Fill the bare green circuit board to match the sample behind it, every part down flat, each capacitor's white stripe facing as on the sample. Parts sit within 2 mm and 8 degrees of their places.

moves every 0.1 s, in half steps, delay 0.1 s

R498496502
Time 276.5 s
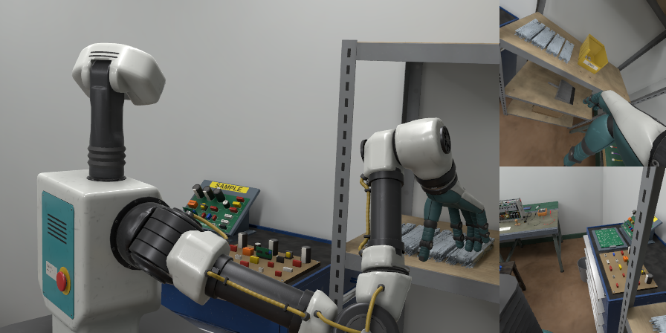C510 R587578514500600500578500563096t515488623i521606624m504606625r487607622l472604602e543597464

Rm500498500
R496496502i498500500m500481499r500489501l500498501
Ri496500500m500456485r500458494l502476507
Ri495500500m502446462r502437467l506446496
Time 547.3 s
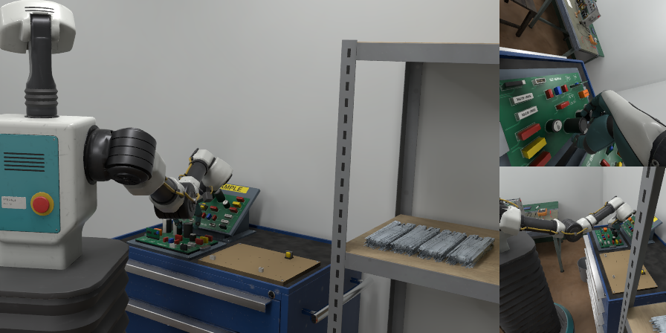C510 R454634738502594534401499510022t515521625i515573626m506543573r490540564l479539558e454592647

R498484498
R498474496m500501501l500500501
R500462496
R513462488500502500500
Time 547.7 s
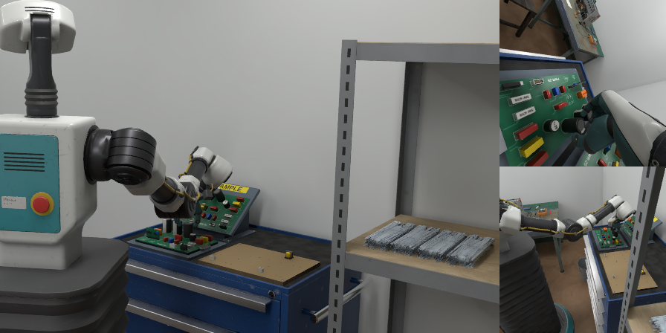C510 R454630738502594534401499510022t515521624i515573626m507543574r490540566l479539559e454591648

R537468476498508500500
R560482461496512500500
R575488455494514501500
R583492450494514503500
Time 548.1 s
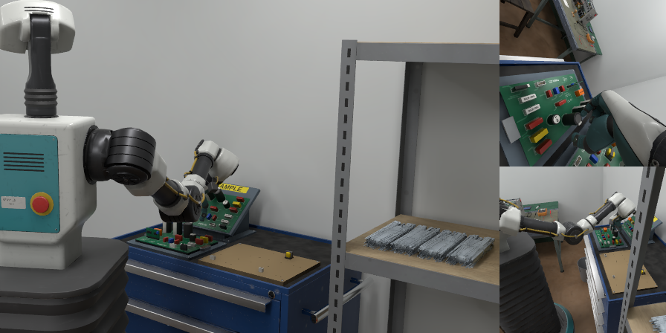C510 R463625733504594533401499517022t515521624i515573626m507544574r490540566l479539559e461595643

R585492450494516503500
R589494448494516503500
R587494448494516503500
R587496448494516503500
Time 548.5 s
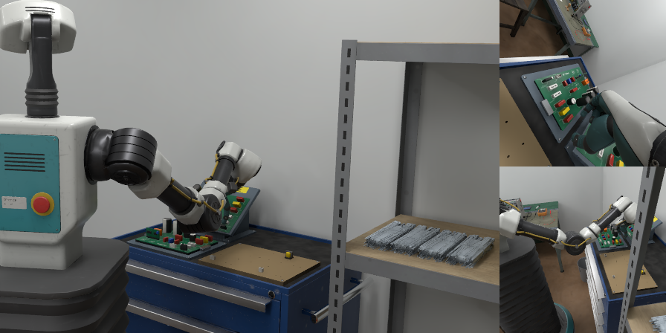C510 R482625723506596528404498528022t515521624i515573626m507544574r490540566l479539559e475598634

R587496448494516501500
R589498448494516501500
R589498448496516502500
R587500450496516502500
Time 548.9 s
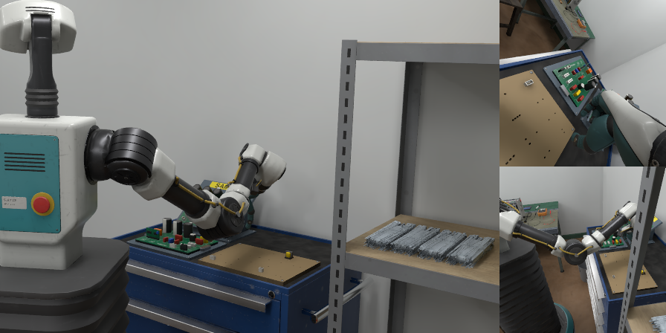C510 R501625712508597523408498539022t515521624i515573626m507544574r490540566l479539559e488597625

R587502450494516503500
R585506450494516503500
R581510451496516504500
R571516456496514502500
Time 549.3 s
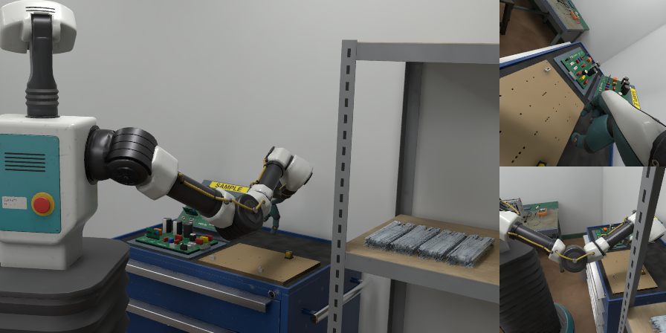C510 R522627700507598519414497551022t515521624i515573626m507544574r490540566l479539559e498593617

R562520463496512502500
R543524473498508500500
R526524481500506500500
R511520489
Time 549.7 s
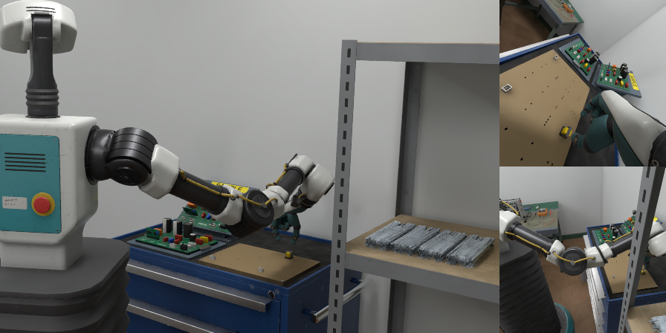C510 R532632695507598517417497556022t515521624i515573626m507544574r490540566l479539559e501590614

R503512494
R498506498
R496500498
hold
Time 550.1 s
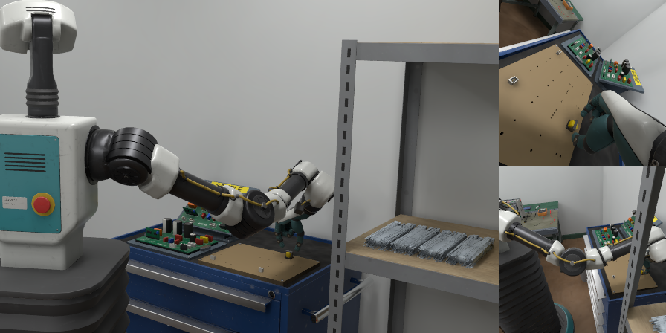C510 R533635694507598517418497557022t515521624i515573626m507544574r490540566l479539559e501591614

hold
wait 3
R495496494
hold
hold
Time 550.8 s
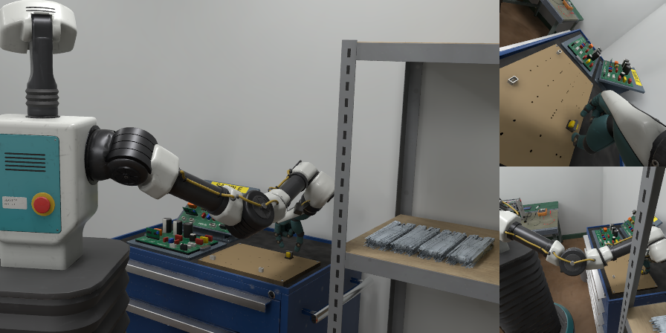C510 R533635694507598517418497557022t515521624i515573626m507544574r490540566l479539559e501591614

hold
R498508498t500505500i500494500
R498518498
R496516498i500493500
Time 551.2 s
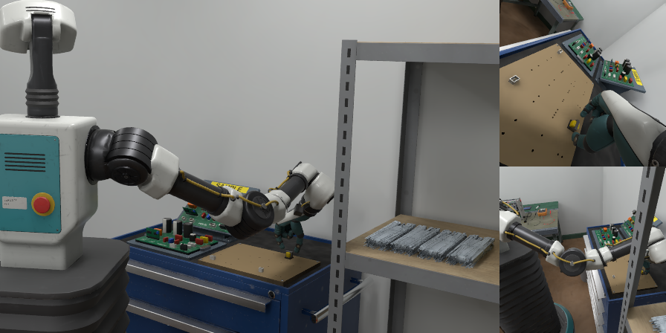C510 R533638694507598517418497557015t515526624i515568626m507544574r490540566l479539559e500591614

Rt500504500i500493500
R496498496t500504500i501493500
Rt500504500i501493500
Rt500501500i500497499
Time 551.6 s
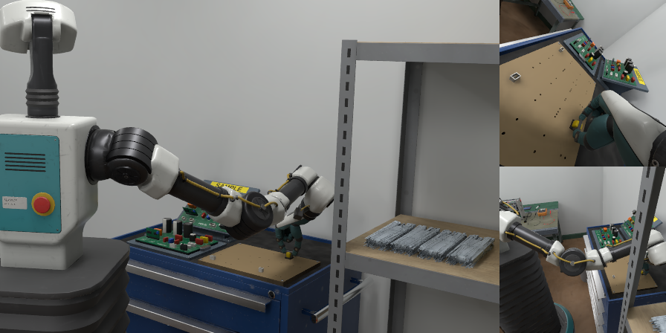C510 R533638694507598517418497557010t515528625i516562626m507544574r490540566l479539559e500592614

Rt500505499i500493498m500500498r500500499l500500499
Rt500507498i501492497m500500497r500500497l501500497
Rt501509498i502491498m500500497
R498488496m500500497r500500497l501501497
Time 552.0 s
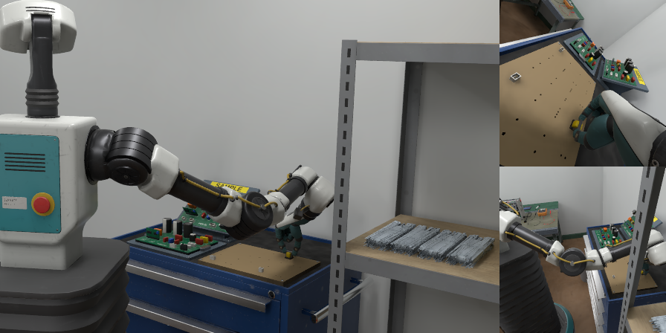C510 R533638694507598517418497557009t515528624i516561626m507544572r490540563l479539557e500592614

R496478498m500500497r500500497
R486470502i501491497m500500497l500500498
R475464507m500500497r500500497l500500498
R453464515
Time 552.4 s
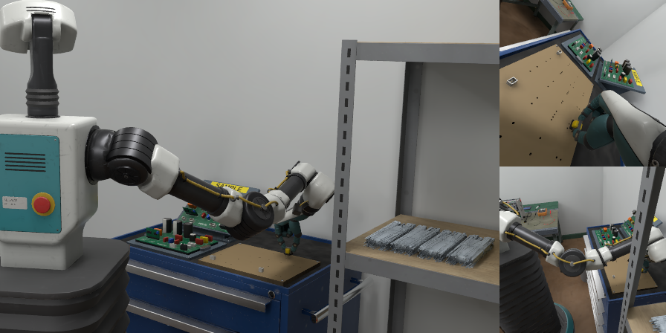C510 R531634695508598517418497557009t515528625i516561626m507544568r490540560l479540554e500592613

R434468524m500500497r500501498l500501498
R415476532
R406480537
R400484540m500500499r499501499
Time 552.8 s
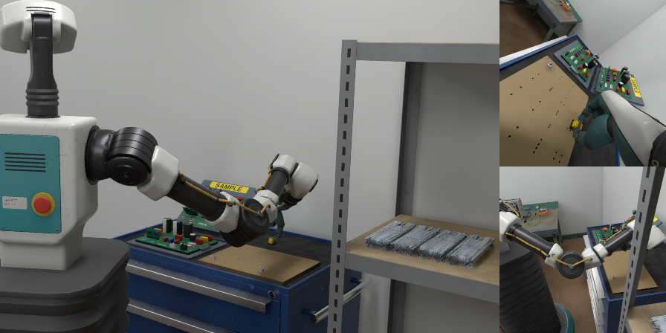C510 R515629701508598517418497557009t515528625i516561626m507544565r490541558l479541552e496597614

R394488542
R394492542
R394492542
R396494542
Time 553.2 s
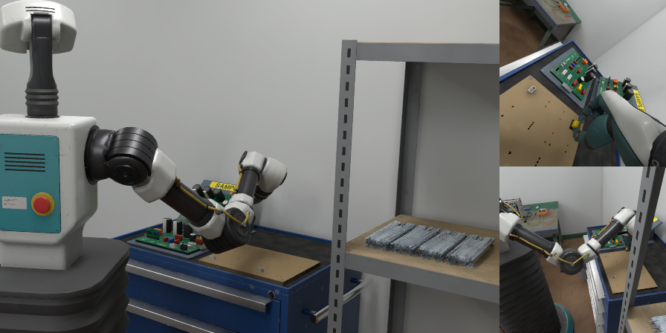C510 R491627712507598516418497557009t515528625i516561626m507544565r490542558l479541552e484604621

R394494542
R394496542
R396498540500500500500
R394498542
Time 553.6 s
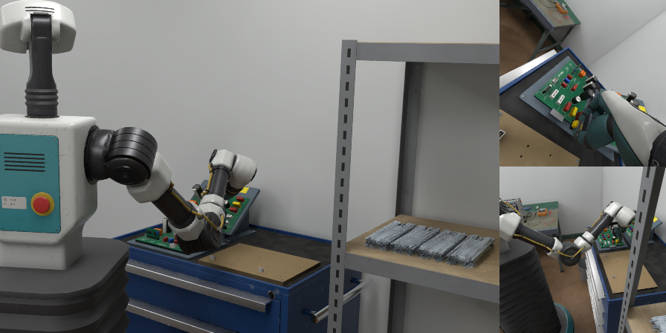C510 R469628721507598516418497557009t515528625i516561626m507544565r490542558l479541552e466607631

R396500542
R400502540
R404506537
R413508534
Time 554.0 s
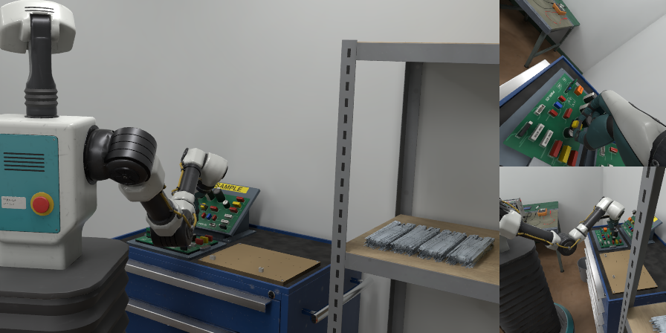C510 R451629729507598516418497557009t515528625i516561626m507544565r490542558l479541552e449606638

R425510529
R446514520
R463518512
R482518504
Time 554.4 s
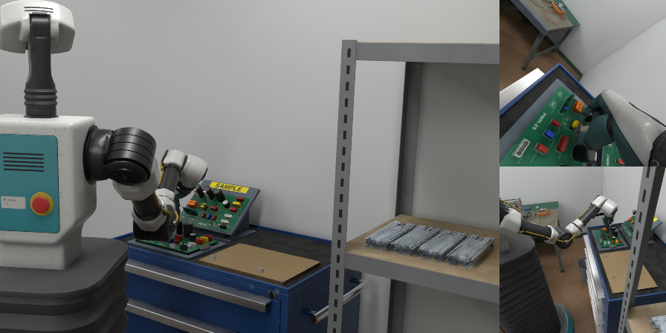C510 R439633734507598516418497557009t515528625i516561626m507544565r490542558l479541552e440604640

R494514499
R500508496
hold
R498498498
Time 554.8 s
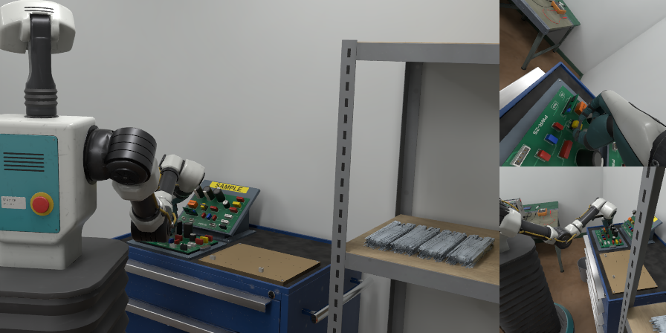C510 R439635734507598516418497557009t515528625i516561626m507544565r490542558l479541552e440605640

hold
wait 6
R500498500
hold
R498496498t502509498i501492498l500501500
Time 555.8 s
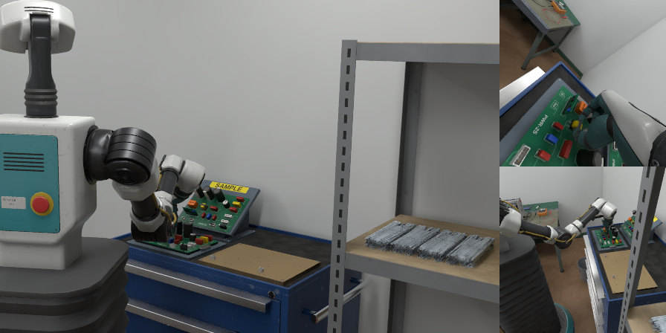C510 R439635734507598516418497557009t515528625i516561626m507544565r490542558l479541552e440605640

hold
hold
R496498498498502498500
R494500501498502496500
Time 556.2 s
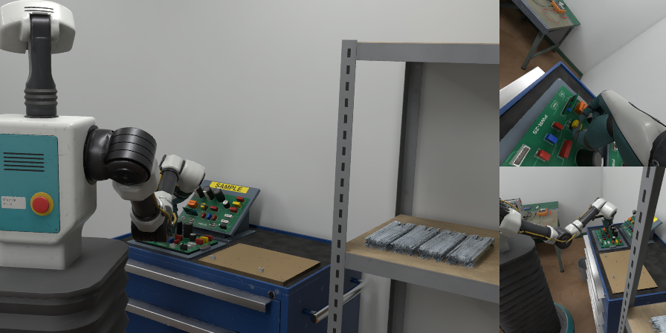C510 R439635734508598516418497557009t516529625i516561626m507544565r490542558l478542552e439605640

R494500501
R496500498
R498500498
R500502498
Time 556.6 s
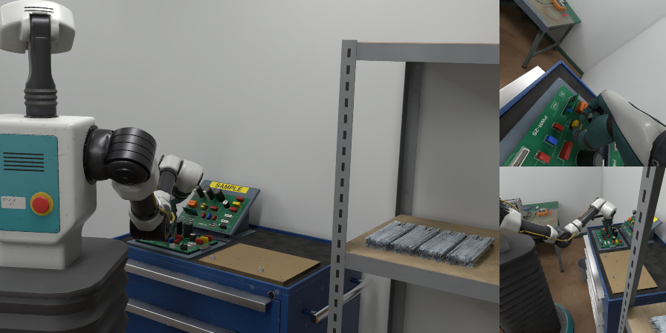C510 R438636734509598515418499557009t516529625i516561626m507544565r490542558l478542552e439604640

hold
hold
hold
hold
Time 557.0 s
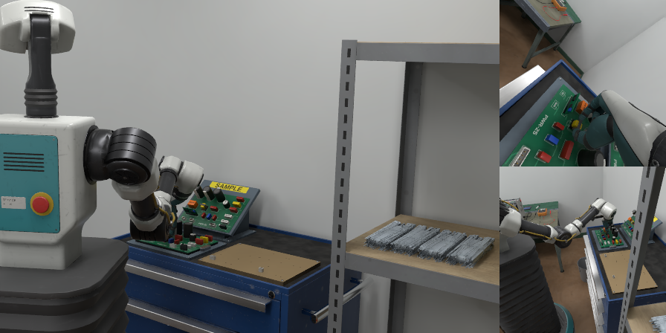C510 R439637735509598515418499557009t516529625i516561626m507544565r490542558l478542552e439604640

R498500496
R496502496
hold
R498498498
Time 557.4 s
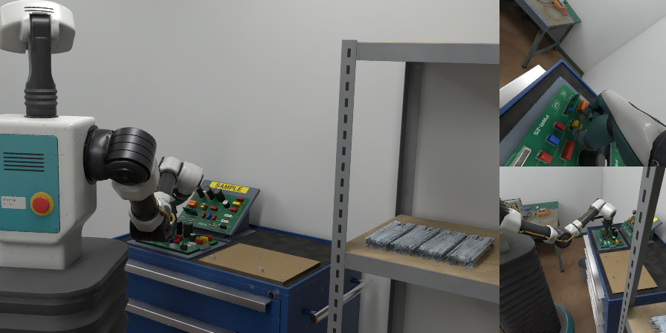C510 R438637734509598515418499557009t516529625i516561626m507544565r490542558l478542552e439605640

hold
hold
Rt500504499i500496499
R498496498t499500500i500499500
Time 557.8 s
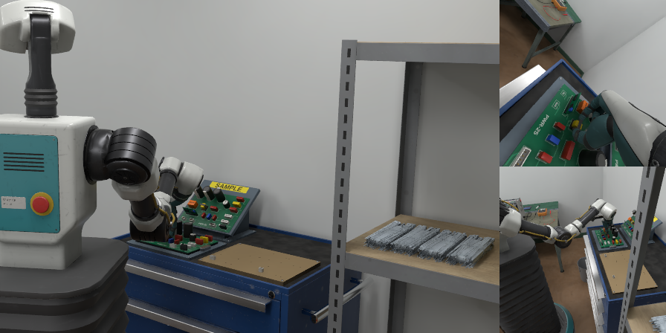C510 R439637734509598515418499557009t516529625i516561626m507544565r490542558l478542552e439605640

Rt500498500i500502500
R498494498t501496500i500504500
R498488498
R500480496t500499500i500505500m500500502r500500501l500499501
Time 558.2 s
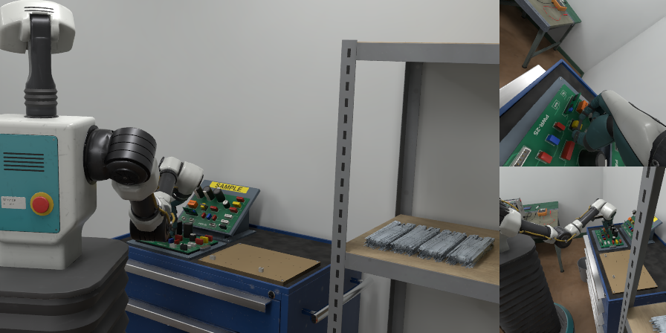C510 R439636734509598515418499557015t517525625i515565626m507544565r490542558l478542552e439604640

R505472489t499502500i500502500m500501503r500499504l501498503
R516470480498502500500i500501499m500500504l500499503
R534474464496500502500t499502500m499501504r500500504
R551482450494500505500m499500502r500501503l500500502
